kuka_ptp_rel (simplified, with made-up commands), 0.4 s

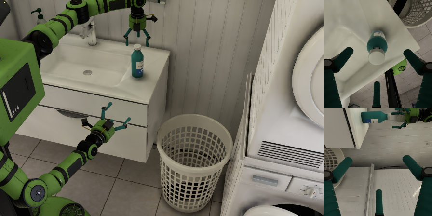R joints 31 4 -83 82 -161 -7 -108, 347 281 100, 19 98 0, -49 10 86, 102. L joints 39 90 -36 54 88 -92 -143, 306 704 200, 0 0 -100, 96 -29 0, 102. Torso joints 817. Camera 742 -716 1088, -15 73 -66, 97 24 5

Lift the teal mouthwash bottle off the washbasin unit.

R: GRIP(102.0)
L: PTP_REL {A1 -2.07, A2 0.06, A3 -1.90, A4 -0.72, A5 2.43, A6 3.16, A7 -0.74}
